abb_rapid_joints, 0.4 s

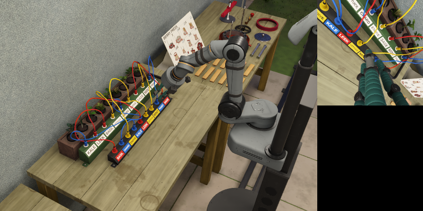R joints -37 30 -1 133 -32 22 -68, 562 99 217, 52 -8 -85, 86 6 51, 28. Torso joints 755. Base. Camera -121 1398 1417, 35 -67 -66, -87 -49 3
MoveAbsJ [-37.4,30.4,-0.7,133.2,-31.9,21.9,-67.8], vmax, fine, tool0;
g_MoveTo 28.3;
Set_torso [755.3];
Set_base [0.0,0.0,0.0];

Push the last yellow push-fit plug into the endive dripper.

MoveAbsJ [-37.9,29.8,-4.1,135.1,-31.4,24.3,-68.9], vmax, fine, tool0;
Set_base [0.0,0.1,0.0];
